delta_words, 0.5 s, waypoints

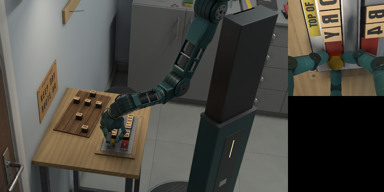R -55 1199 1331, 1 100 0, 74 0 -67, 26, tips 0 -23 151, 18 11 152, -18 10 151. Base. Camera 1239, 4 58 81, 100 -7 0

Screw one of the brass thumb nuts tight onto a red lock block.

R left 1 down 2 away 1 ccw 42 close 5t500503501i498499499m503498499 B500500500
